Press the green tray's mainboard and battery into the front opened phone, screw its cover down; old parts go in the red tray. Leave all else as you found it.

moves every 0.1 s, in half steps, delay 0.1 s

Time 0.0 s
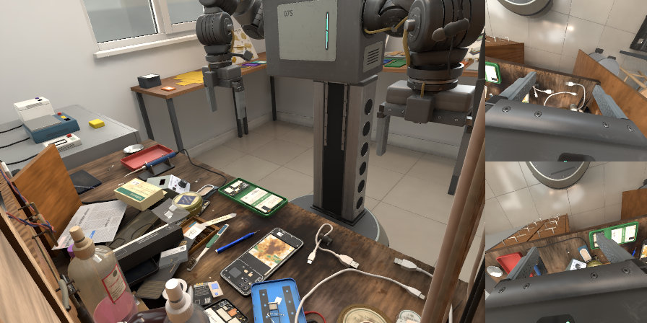C528 R483565446500600500568500427110e470453494 L568567359500600500568500427110e620468376

hold
L495498506
L488498513
L476496526
L463492540
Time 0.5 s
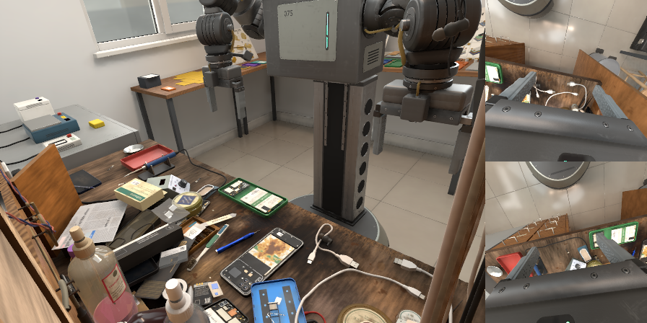C528 R483565446500600500568500427110e470453494 L566567361500600500568500427110e620467376

L454490550
L453490551
L459492544
L470494532
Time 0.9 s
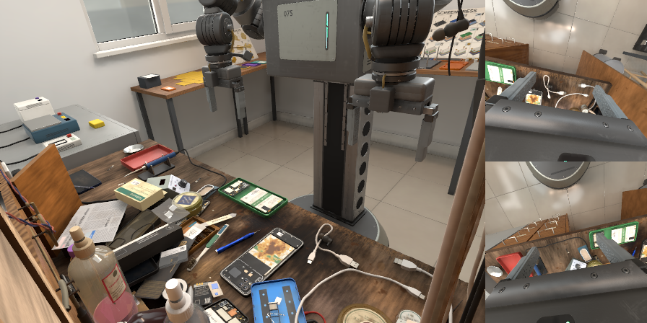C528 R483565446500600500568500427110e470453494 L556564371500600500568500427110e610463377

L484498518
hold
hold
hold
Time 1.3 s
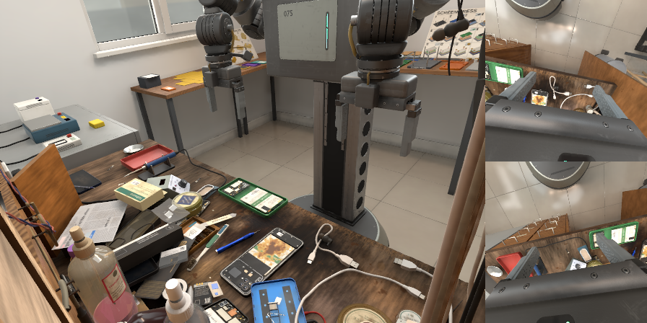C528 R483565446500600500568500427110e470453494 L554564374500600500568500427110e608463377

hold
L503496497
L507494495499502501500
L511490491
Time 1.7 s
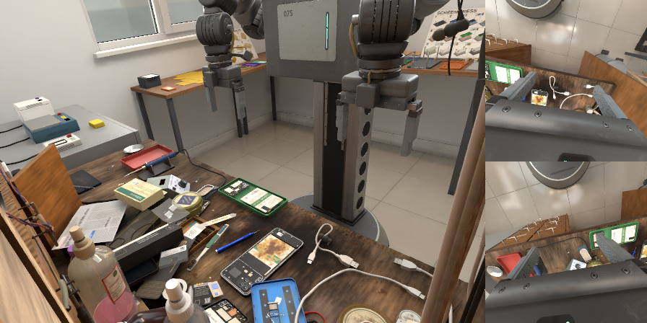C528 R483565446500600500568500427110e470453494 L555564373500600500568500427110e609463377

L515488489499504501500
L519484485497504503500
L525482485497504503500e533488511
L528478482499506504500e537484515
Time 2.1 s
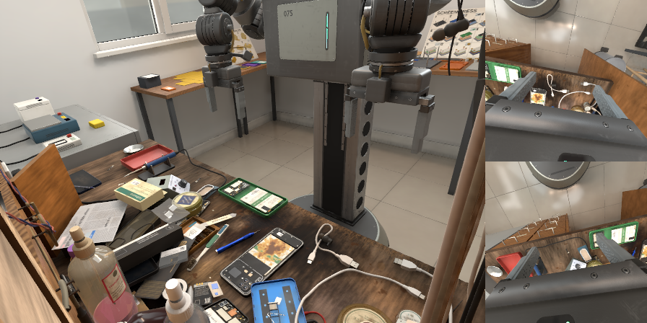C528 R483565446500600500568500427110e470453494 L559561370498600498566500425110e615462379

L530474482497508506500e546486518
L535474483497508506500e552492518
L538476483497508506500e556494519
L540476483499510507500e560498520
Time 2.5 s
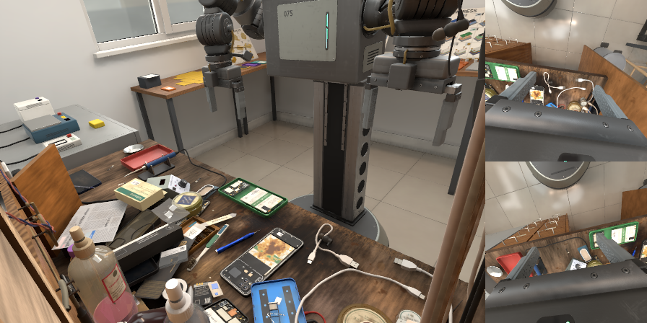C528 R483565446500600500568500427110e470453494 L565556367494600497562502422110e622460381

L542476484498512509500e565500521
L543478488498514511500e569506523
L542480493498516511500e570510524
L541484497499518513500e567518524
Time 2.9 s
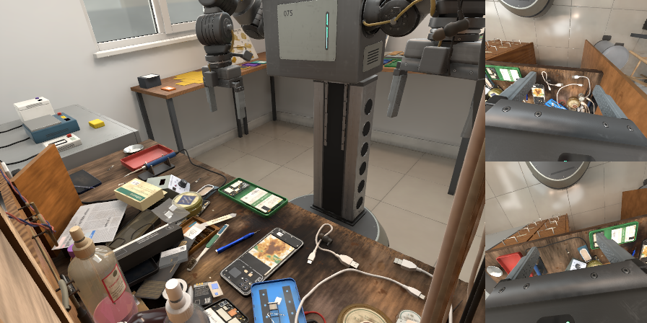C528 R483565446500600500568500427110e470453494 L574551364485599497553505415110e640461387

L537488499499520513500e569524523
L533492503499522516500e569532523
L529496507499524518500e567540521
L522500512499528518500e564546519
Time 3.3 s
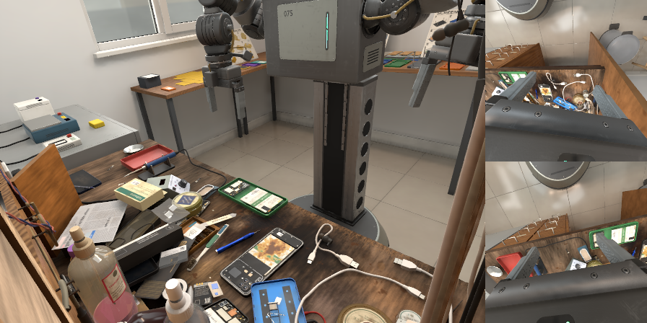C528 R483565446500600500568500427110e470453494 L581549364475597499541510409110e651465391

L513504515498530520500e557550515
L505506518498532523500e553556513
L494506521497536524500e548562509
L487508526495538526500e535568503
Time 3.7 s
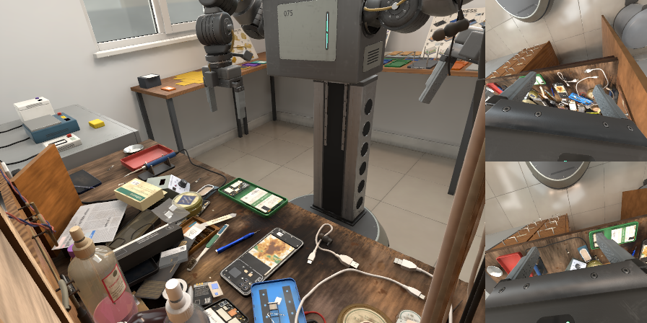C528 R483565446500600500568500427110e470453494 L583550367461592505518513402110e664476394

L479508529493542526500e530570497
L469506531491544527500e521572492
L462504533490546529500e511570488
L455500534487548529500e502568483
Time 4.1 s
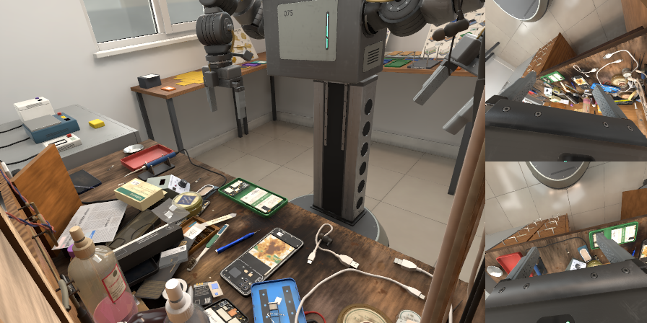C528 R483565446500600500568500427110e470453494 L578552373447583515485508401110e670490394

L450496536484550529500e493564478
L448494539483552530500e482560475
L444490540481552529500e476552470
L444484543479552529500e470544467
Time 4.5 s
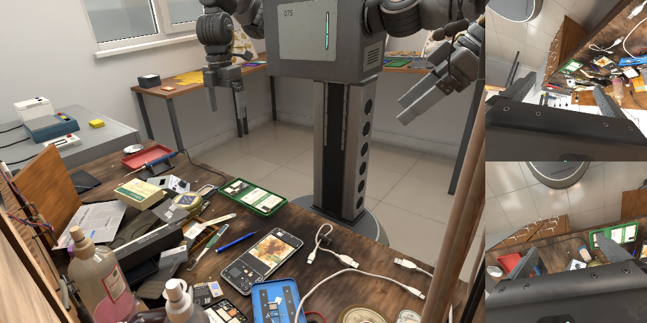C528 R483565446500600500568500427110e470453494 L568551381438573527451490413110e669503390

L444480543477552528500
L445478545476554529500
Re499500501 L449478543474552528500e456518465
L454476541474550525500e455508466
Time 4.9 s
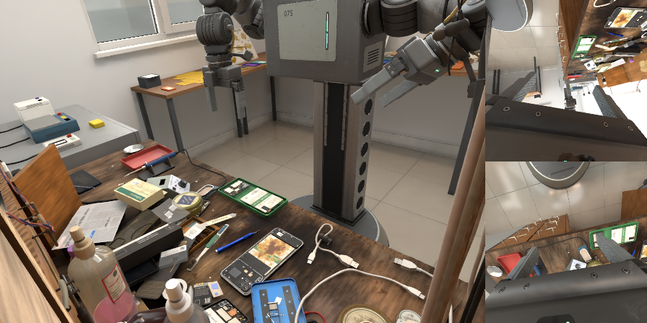C528 R483565446500600500568500427110e470453494 L556547390436566540427465441110e662511383

L456470544473552527500e453498468
L462472544473550524500e452494469
L466474540471546522500e455484475
L472476537473544521500e457480476
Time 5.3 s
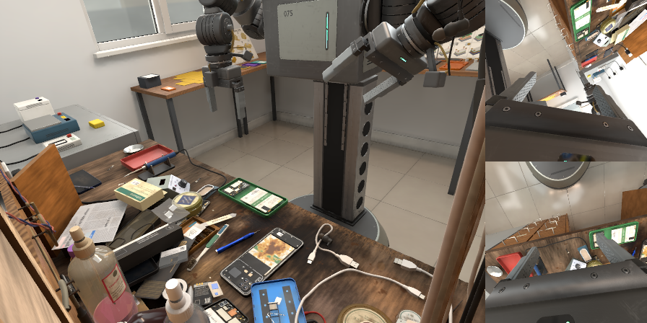C528 R483565446500600500568500427110e470453494 L548542398441564549420444478110e652512376

L477476533474542519500e458476480
L480478531474540517500e458470483
L483480528474538514500e460466485
L487480526475536512500e463468487
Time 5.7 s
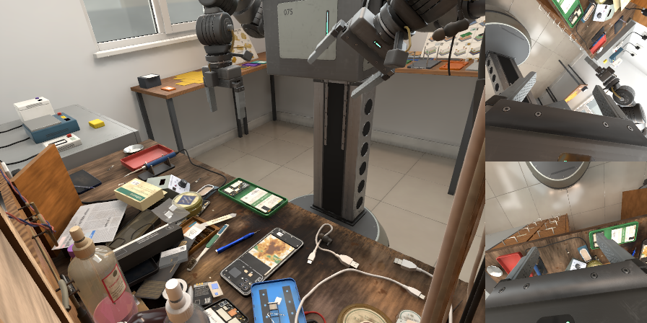C528 R483565446500600500568500427110e470453494 L543537406449567553428432517110e641505371

L490482523478532512500e469466493
L494486519479528511500e477468495
L495486514481526509500e479466497
L496488513483524506500e477466498
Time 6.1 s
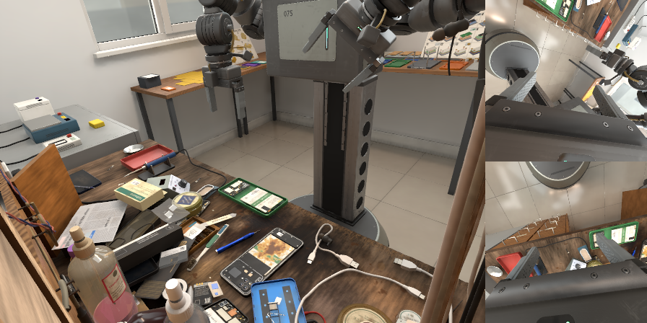C528 R483565446500600500568500427110e470453494 L541533410455572553440432542110e636498370

L498490511486520506500e482470502
L499492510487518505500e489474500
L499492507489514503500e489478500
L500494506492512503500e492484500
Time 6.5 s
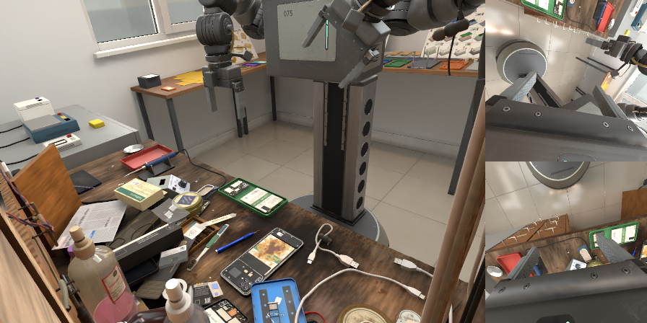C528 R483565446500600500568500427110e470453494 L541532412459575552448434555110e633493370

L499496504494508503500
L500498503496506502500
hold
L500498500
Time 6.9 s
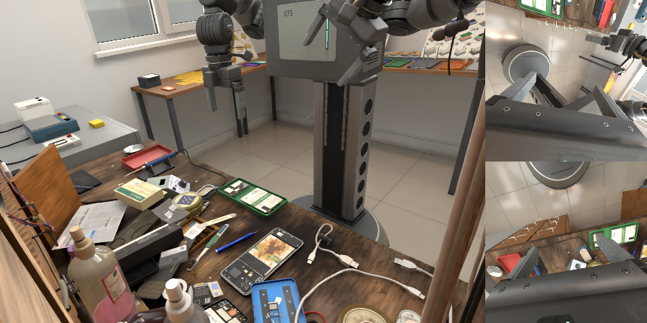C528 R483565446500600500568500427110e470453494 L541531412461577551452436560110e632491370

hold
L500500500499500501500
hold
L500500500500500500500
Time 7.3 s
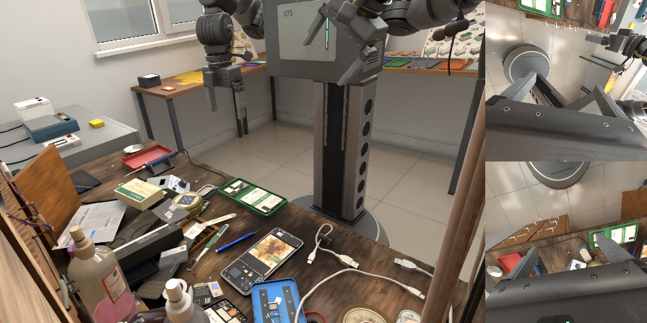C528 R483565446500600500568500427110e470453494 L541531412460577550453436560110e632491370

hold
hold
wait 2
R500502500 L499502501
R500514500e500514500 L499514501e501510501
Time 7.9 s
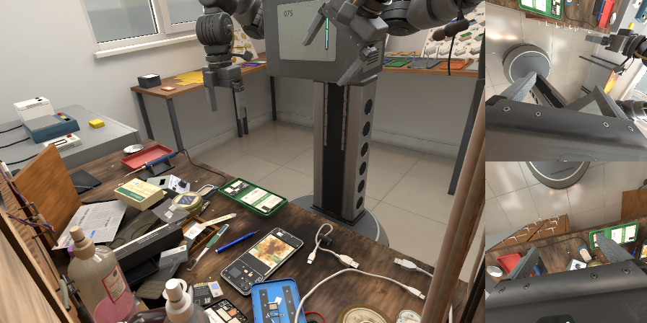C528 R483565446500600500568500427110e470453494 L541531412460577551453436560110e632491370

R499528501e501528501 L500528500e501524501
R499532501e501534501 L500532500e501534501
R500522500e500522503 L500522500e500526500
hold
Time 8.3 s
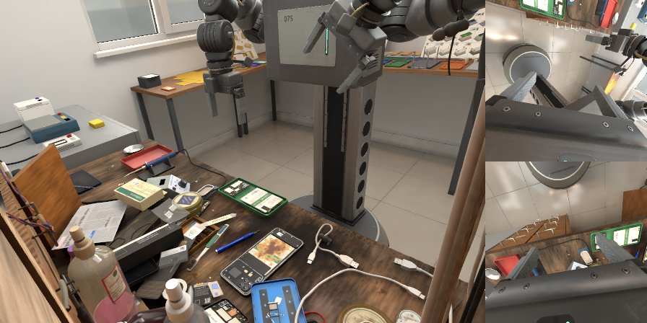C528 R483570446500600500568500427110e470459494 L541536412460577551453436560110e632496370

hold
hold
hold
hold
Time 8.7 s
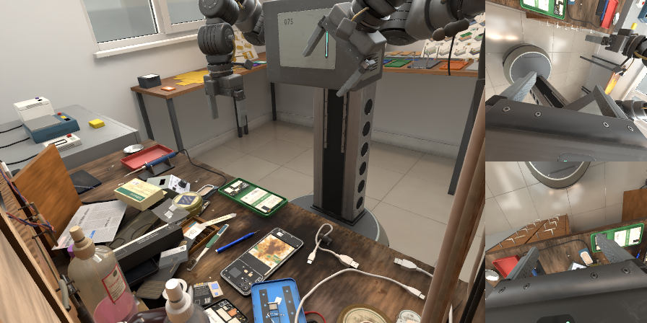C528 R483570446500600500568500427110e470459494 L541537412460577551453436560110e632496370

L501502501494500495500
L503504503487500491500
L507508504475500483500
L509514505466500474500
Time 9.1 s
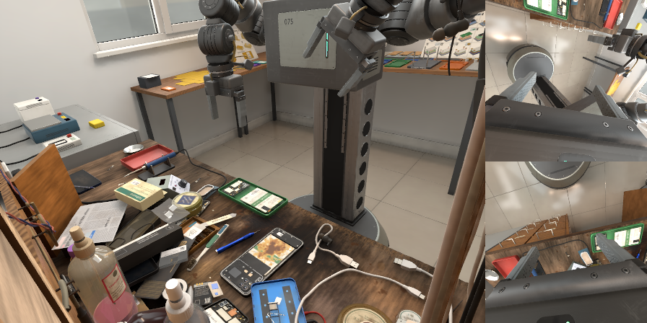C528 R483570446500600500568500427110e470459494 L541538412464581546450442564110e628492370

L512516505458500466500
L513516507455500464500e401398528
L514514505455500464500e404386545
L513510504461500469500e416392556
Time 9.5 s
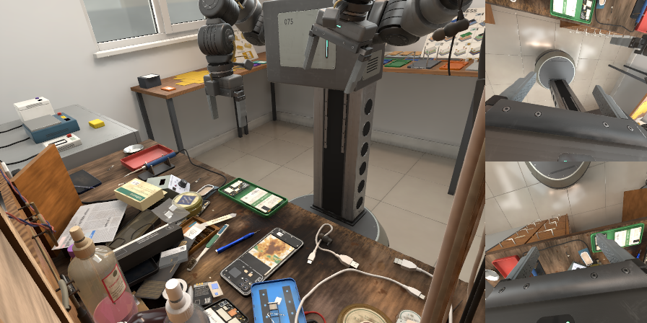C528 R483570446500600500568500427110e471459494 L543541413482596523441470575110e614479372

L510506501472500477500e435420549
L507504501481500485500e456450536
L506504500490500493500
hold
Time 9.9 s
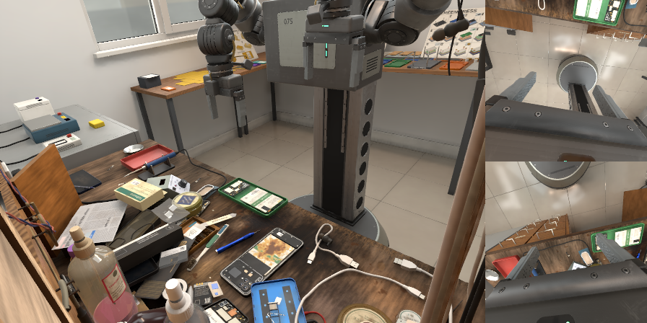C528 R483570446500600500568500427110e470459494 L545542414499600501438498579110e600462382

hold
hold
hold
hold
B503500502
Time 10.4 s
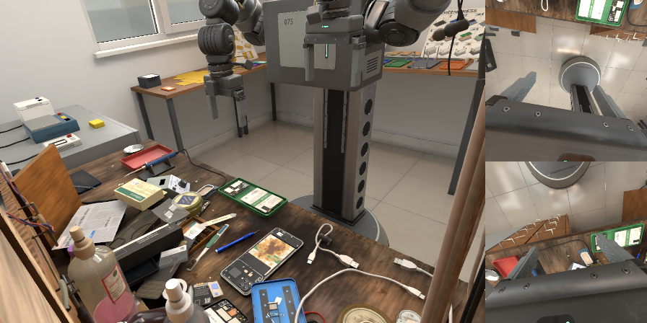C528 R483570446500600500568500427110e470459494 L546542414500600500438500579110e599461382

B514500507
L499500499 B528500514
B543501522
R494506492 B553501527
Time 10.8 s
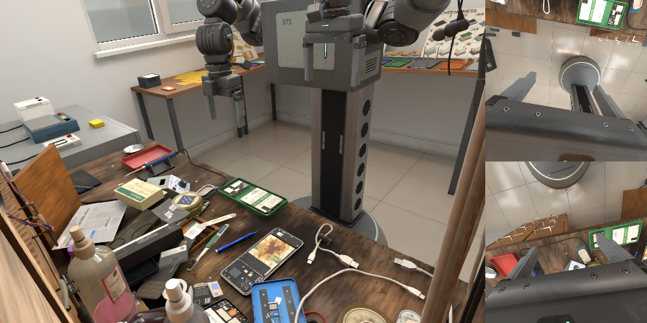C528 R481570441499600499570500428110e467459488 L545542411499600499437500578110e598461379

B561502531
B563502531
L503500500 B560502530
B554501526
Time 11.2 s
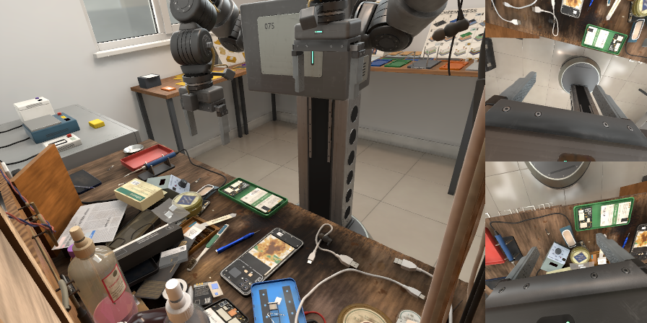C528 R470571416500600500576500435110e453459462 L536542390500600500430500572110e593461365

B543501522
L502498504 B530501516
R503496506 B516500508
B504500508
